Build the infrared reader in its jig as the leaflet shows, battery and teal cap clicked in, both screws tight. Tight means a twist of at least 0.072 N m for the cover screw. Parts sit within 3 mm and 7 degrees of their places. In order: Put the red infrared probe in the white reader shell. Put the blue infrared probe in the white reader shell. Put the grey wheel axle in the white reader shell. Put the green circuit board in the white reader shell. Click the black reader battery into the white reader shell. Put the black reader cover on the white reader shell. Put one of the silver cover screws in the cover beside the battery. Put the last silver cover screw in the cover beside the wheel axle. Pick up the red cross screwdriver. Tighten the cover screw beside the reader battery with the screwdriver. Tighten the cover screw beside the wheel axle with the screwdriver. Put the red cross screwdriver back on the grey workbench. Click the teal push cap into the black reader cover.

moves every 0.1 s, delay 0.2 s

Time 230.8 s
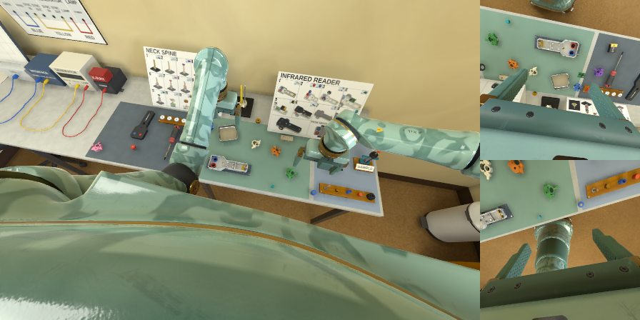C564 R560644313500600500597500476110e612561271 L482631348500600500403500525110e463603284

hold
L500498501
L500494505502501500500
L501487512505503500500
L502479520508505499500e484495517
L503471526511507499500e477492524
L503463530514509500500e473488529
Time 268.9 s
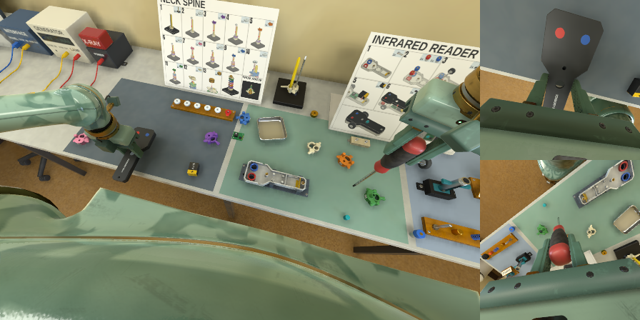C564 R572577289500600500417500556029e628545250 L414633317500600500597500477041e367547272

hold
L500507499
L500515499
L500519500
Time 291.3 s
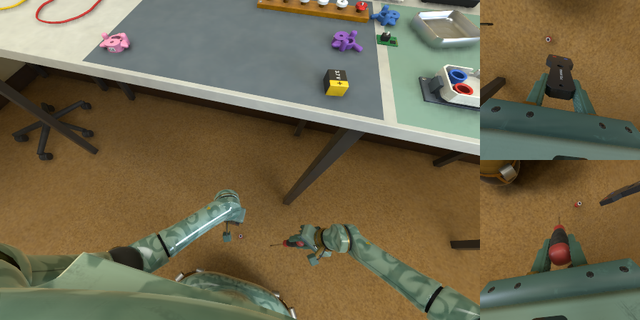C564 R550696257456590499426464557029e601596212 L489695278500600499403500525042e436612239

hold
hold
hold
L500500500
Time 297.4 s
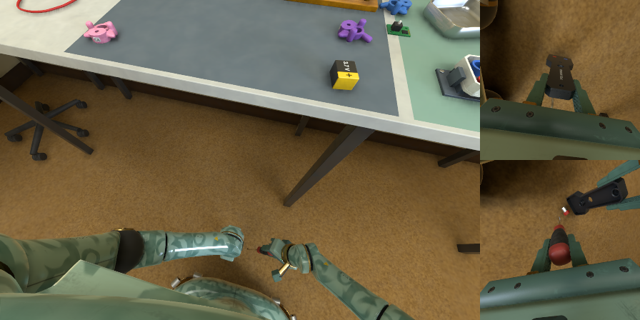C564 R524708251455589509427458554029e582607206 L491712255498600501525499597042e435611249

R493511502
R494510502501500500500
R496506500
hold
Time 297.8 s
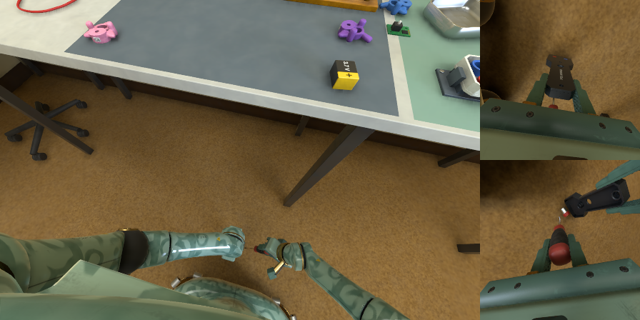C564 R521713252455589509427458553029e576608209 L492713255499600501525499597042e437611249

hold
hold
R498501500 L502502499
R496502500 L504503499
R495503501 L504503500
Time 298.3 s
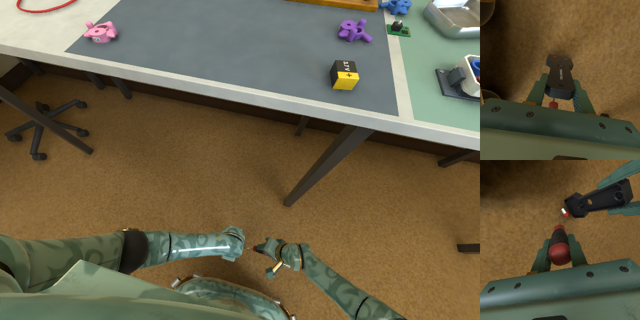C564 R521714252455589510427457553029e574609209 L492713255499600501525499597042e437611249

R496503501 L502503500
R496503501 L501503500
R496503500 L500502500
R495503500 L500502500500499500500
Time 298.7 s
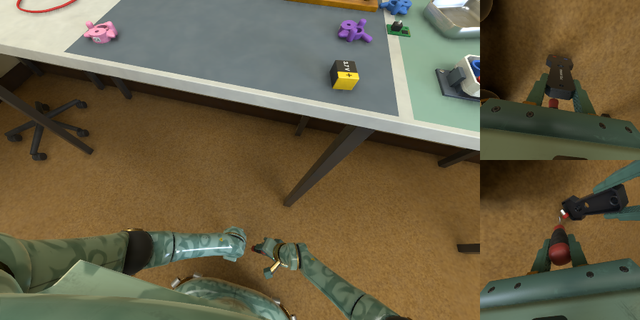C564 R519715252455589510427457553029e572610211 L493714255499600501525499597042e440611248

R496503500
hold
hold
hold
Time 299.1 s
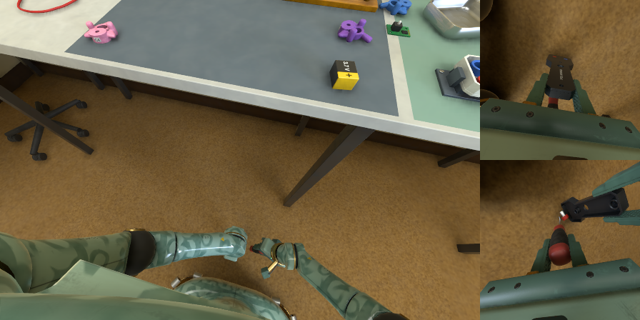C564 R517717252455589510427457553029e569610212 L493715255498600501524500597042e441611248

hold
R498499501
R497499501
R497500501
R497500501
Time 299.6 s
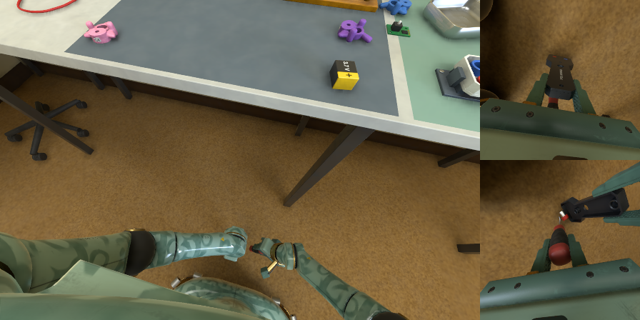C564 R517717252455589510427457553029e569610212 L493715255498600501524500597042e441611248

R497499501
R497499501
R497499500
R497499501
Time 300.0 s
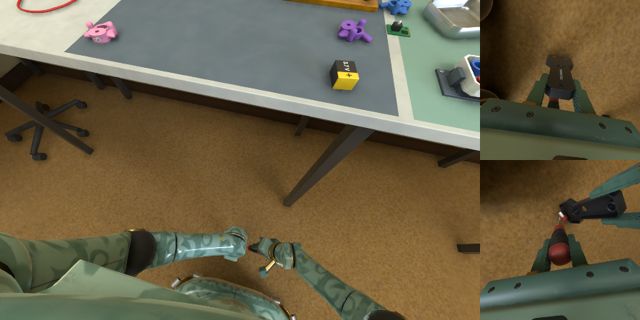C564 R516717252455589510427457553029e568610212 L493715255498600501524500597042e441611248

R497499501
R497500501
hold
R499499500
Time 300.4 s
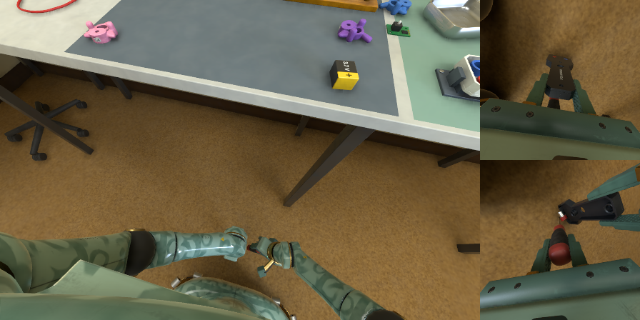C564 R514717253455589510427458553029e567610213 L493715255498600501524500597042e441611248

hold
hold
R501500499
R503499499
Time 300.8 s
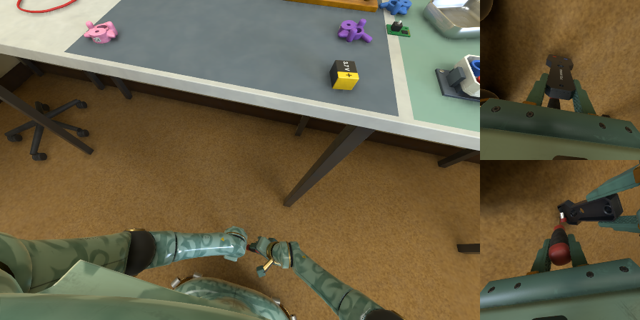C564 R514717253455589510427457553029e566610213 L493715255498600501524500597042e441611248

R504499499
R503499499
R503500500
R503500501
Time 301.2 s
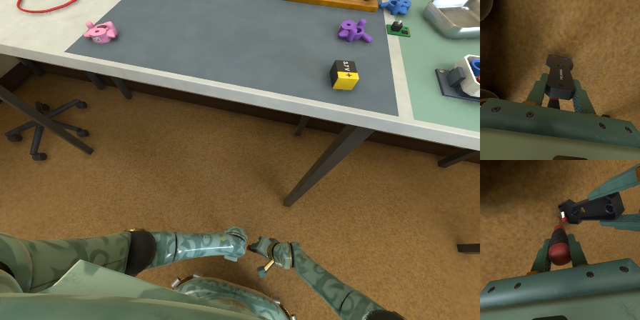C564 R515717252455589510427457553029e567610212 L493715255498600501524500597042e441611248

R503499502
R502499503
R502499503
R501500503
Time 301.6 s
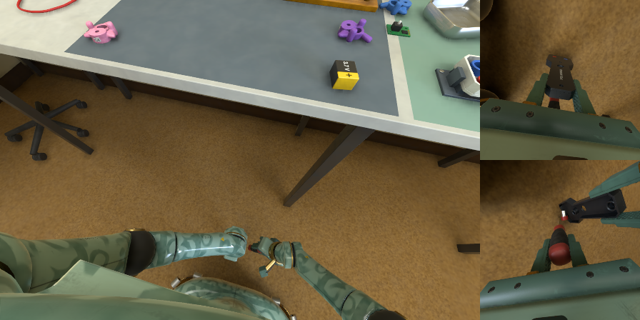C564 R516717253455589510427457553029e568610213 L493715255498600501524500597042e441611248

R500500502
R498499502
R498499502
R497499502
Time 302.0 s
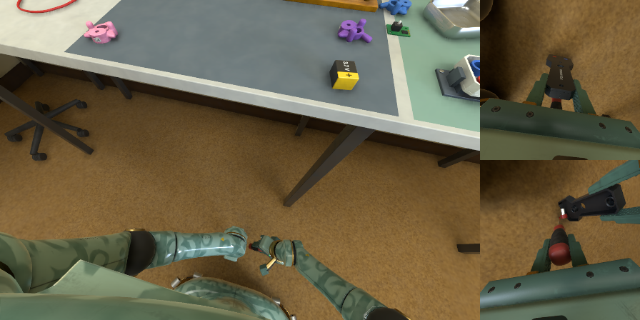C564 R516717254455589510427457553029e568610214 L493715255498600501524500597042e441611248

R497499502
R497498502
R497498502
R497498502
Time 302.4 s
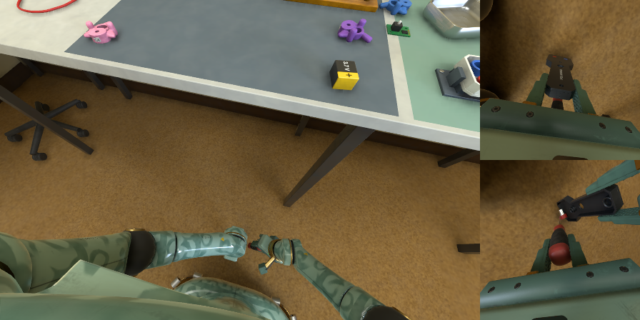C564 R515717255456589510427458553029e567610214 L493715255498600501524500597042e441611248

R497498502
R497498502
R497498502
R497498502
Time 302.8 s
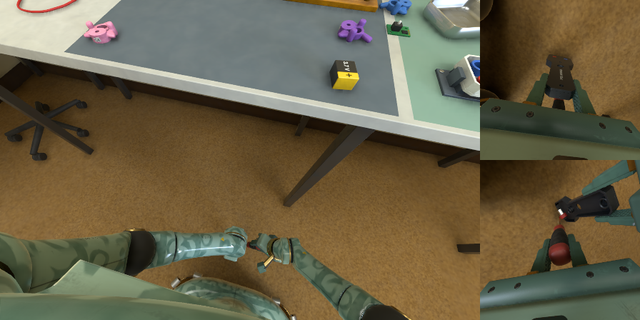C564 R514716256455589510427457553029e566610215 L493715255498600501524500597042e441611248

R498498501500500501500
R498498500
hold
hold
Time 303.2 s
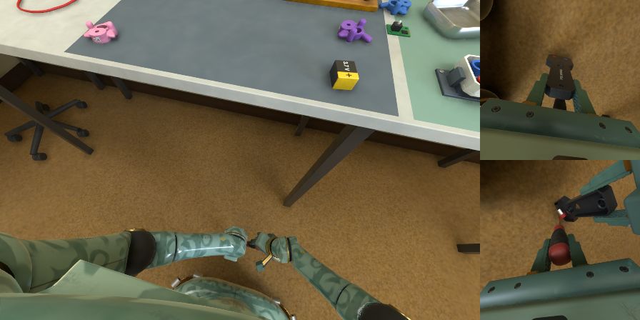C564 R514716256457590509426459553029e566610215 L493715255498600501524500597042e441611248

hold
L497501500500500498500
L495500501500500496500
R498497500 L492500501499501494500
L491500502498501493500
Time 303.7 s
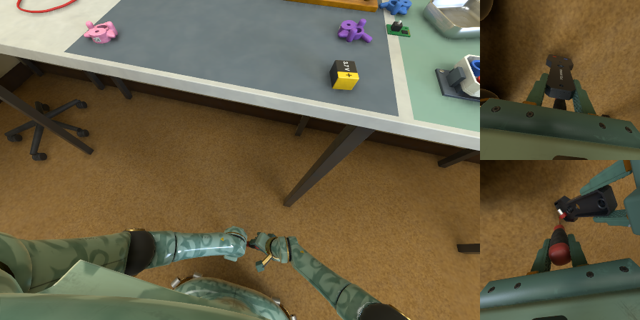C564 R513716256457590509426459553029e566610215 L493715255498600501524500597042e440611248

R499497500 L488500503498500490500
R498498500 L485501503498500489500
R498498500 L484501504498500488500
R498498500 L484502504497500489500
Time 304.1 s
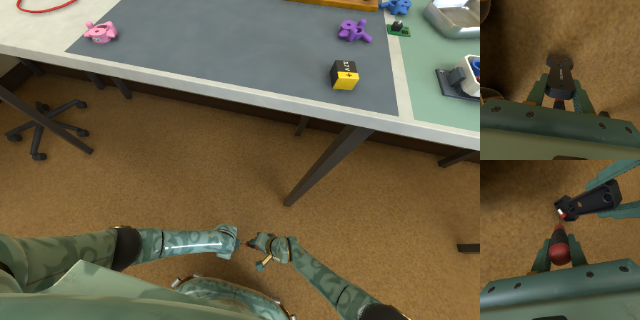C564 R513715256456589509427458553029e566610215 L489714256509600498524500597042e431610250

R498498500 L485503504497500489500
R498498500 L485504503498500489500
L485505504498500490500
R500499500 L485505505498500491500
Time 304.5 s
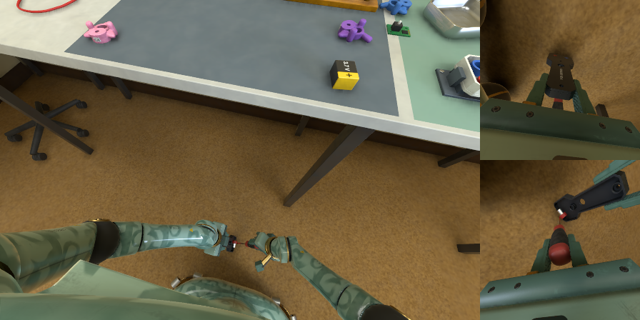C564 R512715257455589509427458553029e566610215 L483715257527596494524500597042e420608254

L489504504499500495500
hold
L498501501
hold
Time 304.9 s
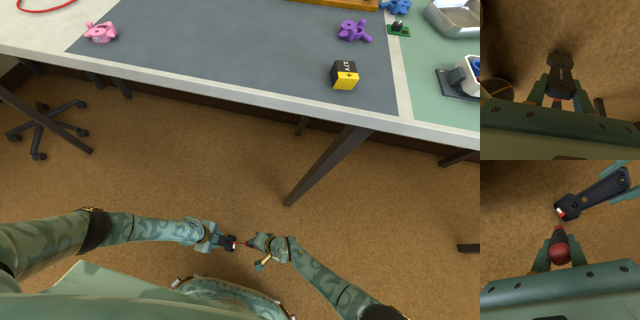C564 R512715257455589509427458553029e566610215 L478717258540591491524499597042e416605259

R500499500
R504495499
R508491498
R510487497
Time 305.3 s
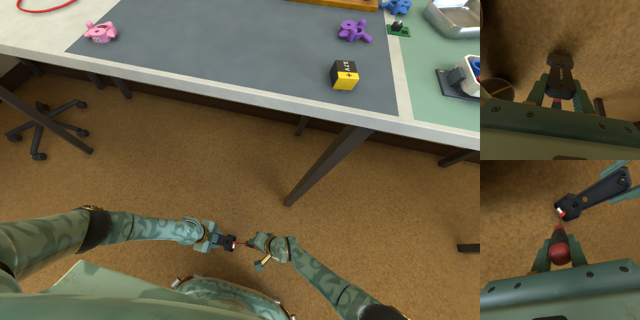C564 R512714257455589509427458553029e566610215 L477717258540591491524500597042e416605259

R511485496 L499500501
R513482496 L500495500501500499500
R513480497e525493492 L501488500500500498500
R513478497 L502483499499500496500
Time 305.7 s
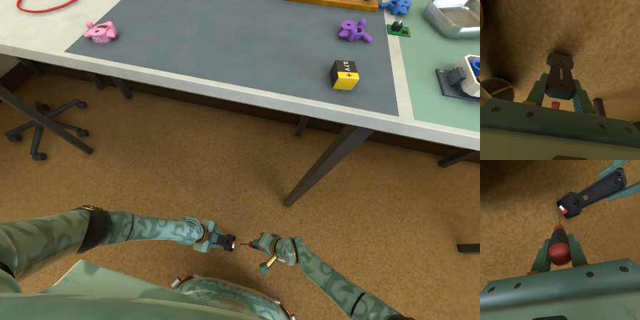C564 R517709255456589510427458553029e573609211 L477716259540591491524499597042e416605259

R514478496 L502482500499500496500
R514478496 L502482499499500495500
R512480497 L501483499499500496500
R507487498 L500489500
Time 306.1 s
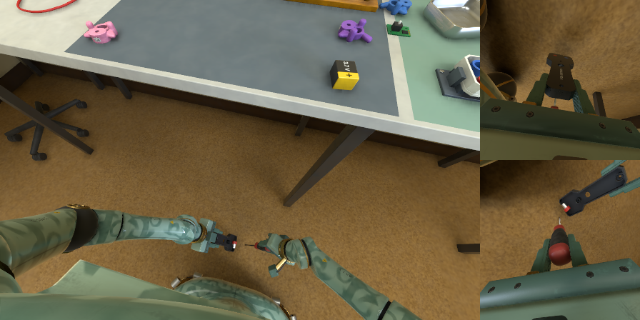C564 R523700254456589510427458553029e583606207 L477710259544589490524499597042e410603259

hold
L501499499500501499500
hold
hold
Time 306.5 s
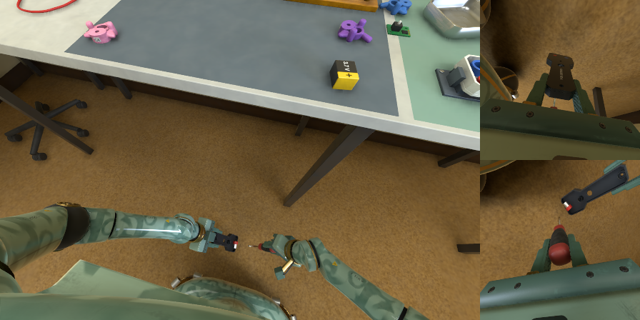C564 R525696253455589509427458553029e589604204 L477706259546588490524499597042e406601260

R502489501499500499500 L499493501499499499500
R504478502497500499500 L498486502499499498500
R506473503497500499500 L496479503499500497500
R505473503497500500500 L495475504499501496500
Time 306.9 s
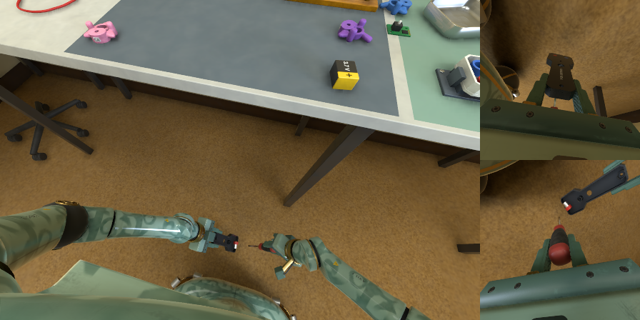C564 R526693254456590509426459554029e589603204 L477705259548587489524499597042e406601261

R505473503497499500500 L495473504499500495500
R505473503497499499500 L496472504499500495500
R505473503497499499500 L495472504499500495500
R504473502497500499500 L494473505498500494500
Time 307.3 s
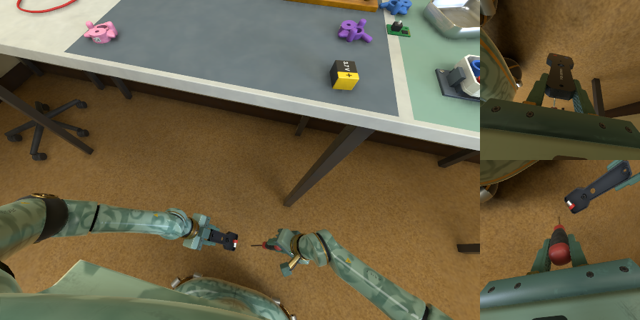C564 R528682255457590504426462555029e596600205 L475694260552584488524499597042e398596263

R504473503497500500500 L494473505498500494500
R505473503497500500500e513490510 L494473505498500493500
R505473503497499500500 L493473504498500493500
R505473502496499499500 L493474504498500493500
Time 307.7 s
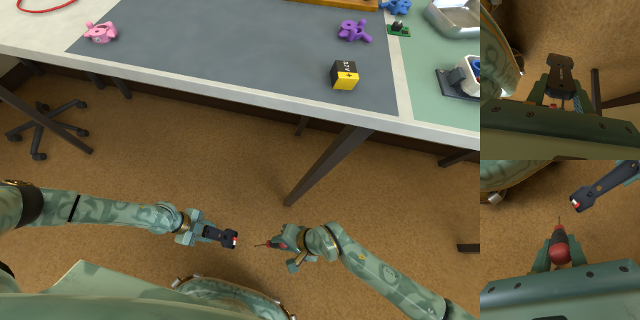C564 R530670256458591500425465557029e601596207 L473683262559580486524500597042e391588267

R505474503 L495477503499501494500
R505475503497500499500 L496481503499501495500
R502484501 L497489501499500497500
L499496501
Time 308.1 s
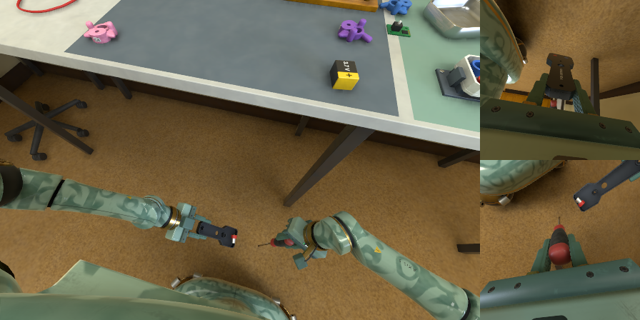C564 R532659257459591496424469557029e606592211 L470673264566574484524499597042e386579275

R500499500
hold
L500499499
hold
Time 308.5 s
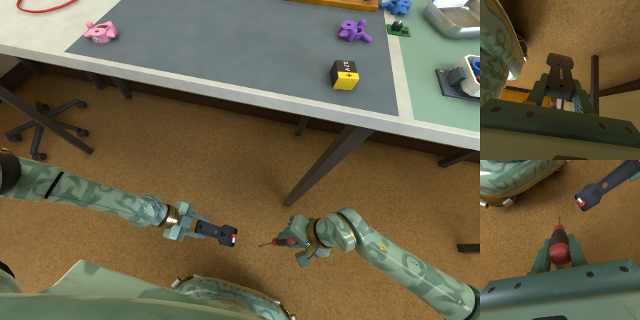C564 R533657258460591495424470558029e607591212 L470671265567573484524500597042e387575279

hold
L500499499
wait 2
L500499499
hold
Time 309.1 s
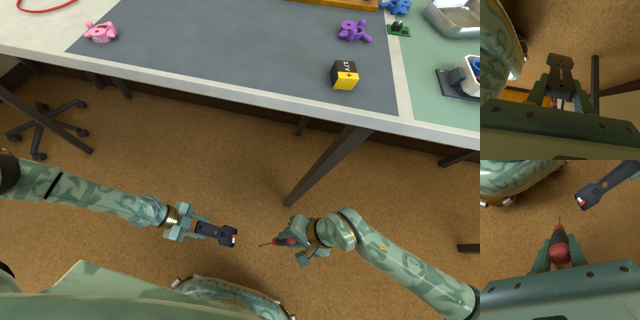C564 R533657258460591495424470558029e607591212 L469671265567573484524500597042e386575279

L502492500
L505481502500500501500
L507471503501500503500
L508466505502500504500
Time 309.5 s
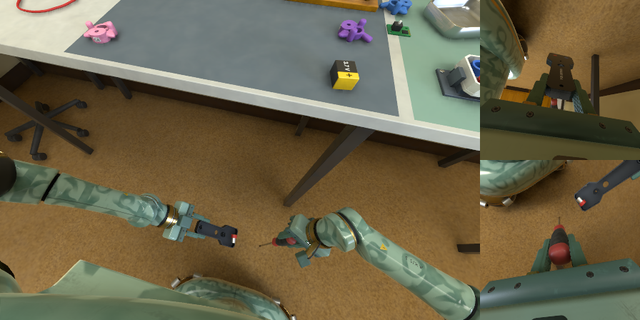C564 R533657257460591495424470558029e607591212 L470669265566573484524500597042e385575278

L509464506502500503500
L510463505501500503500
L510463505501500503500
L510463505501500504500
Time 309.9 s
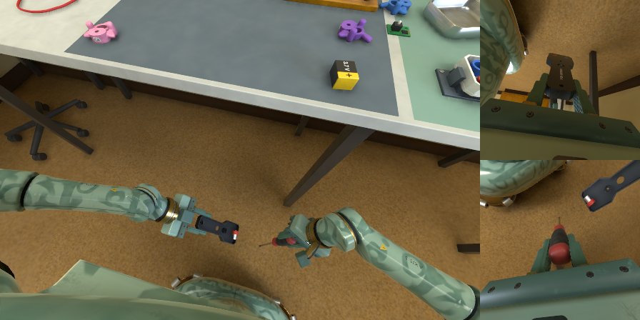C564 R533657258460591495424470558029e607591212 L473655267562577485524499597042e379573271

L509466505501500503500
L509469504500500502500
L506478502500500502500
L503489501
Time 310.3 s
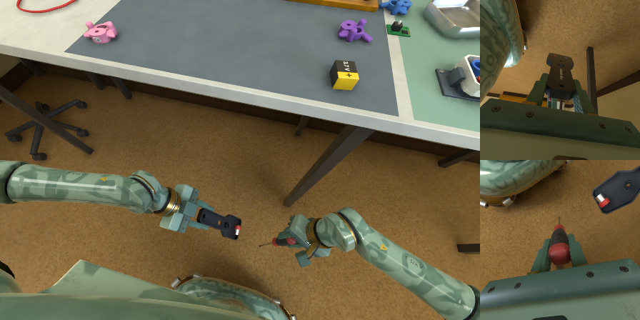C564 R533657258460591495424470558029e607591212 L477641269558581487524499597042e378570273

hold
hold
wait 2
L501499500
hold
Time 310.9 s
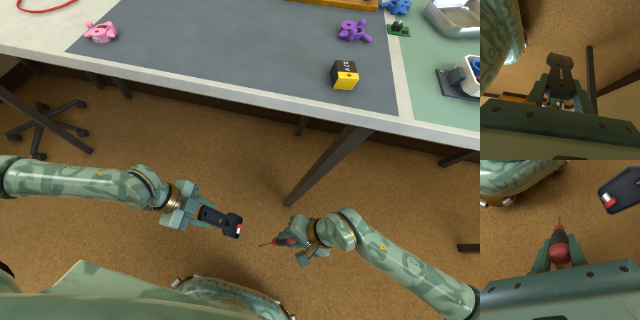C564 R533657258460591495424470558029e607591212 L478637270556582487524499597042e378569274

hold
L500500500
hold
hold
R500498500 L500498500
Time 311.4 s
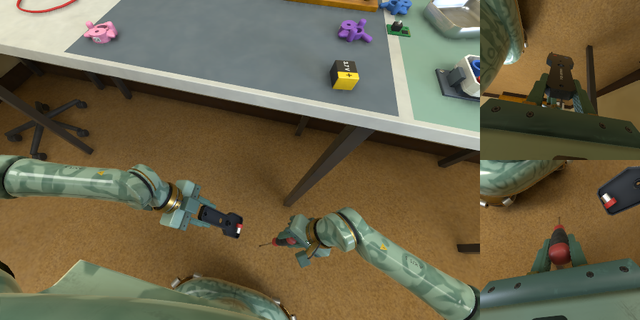C564 R533657258460591495424470558029e607591212 L478637270556582487524499597042e378569274

R500496500e499497499 L500495500e500495500
R500492500e498493498 L500491500e500492498
R500487500e497489497 L500487500e500489496
R500484500501500500500e497486496 L500484500e500486495
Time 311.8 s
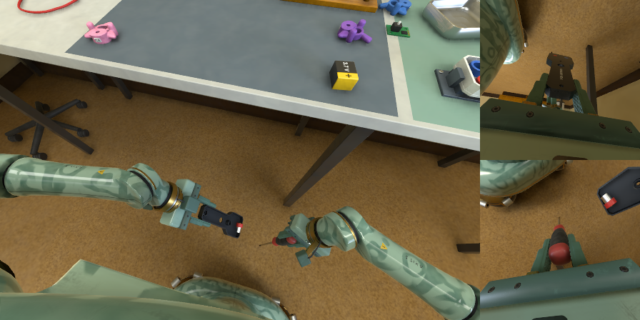C564 R533657258460591495424470558029e607591212 L478637271556581487524499597042e378569275

R500480500e496482496 L500481500501500500500e500481494
R500477500e496479496 L500477499e500478494
R500474500e497477497 L500474499e499476494
R500472500e497477497 L499472500e499476494
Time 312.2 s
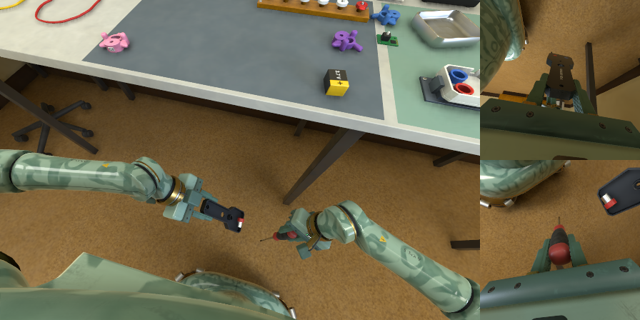C564 R534656263460592496424469558029e607593215 L479637275556582487524498597042e380570277

R500475500e497478497 L499475500e499477494
R500477500e497478497 L500477500e500478494
R499479499e496478497 L501478500e501478495
R500478500e496477497 L500477500e500477494
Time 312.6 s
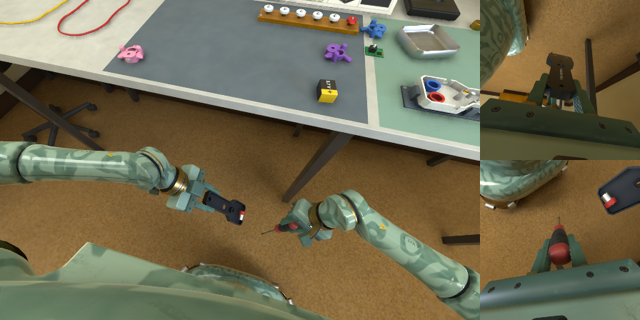C564 R536656268460591496424469558029e607593219 L481636281556582487524498597042e381570280

R500477500e497477497 L500477499e500477494
R500478500e497477497 L500479499e500478494
R500478499e497477497 L500478500e501477495
R500477499e497477497 L500476500e500476495
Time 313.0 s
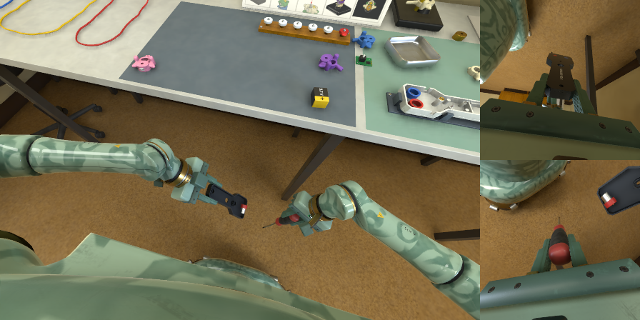C564 R537656274460591496424469558029e607593224 L482637286556582487524498597042e383571284

R500477500e497477497 L500477500e500477495
R500479500e496478497 L500479499e500478494
R500480500e496478497 L500480500e501478494
R500477499e497477497 L500478500e500477494
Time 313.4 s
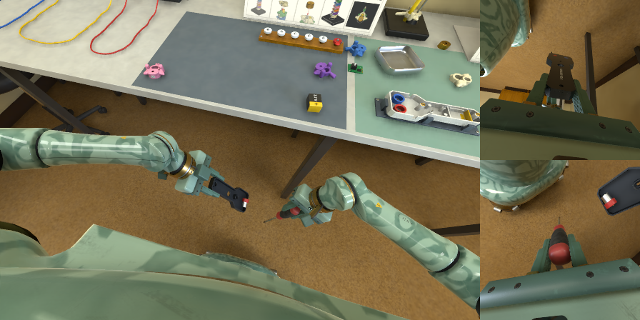C564 R538657279460591496424469558029e607593228 L484637292556582487524498597042e384571287

R500477499e497477497 L500477499e500477494
R500476500e497476498 L500476499e500477494
R500478500e496477498 L500478500e500477495
R500479500e496477498 L500479500e501478495
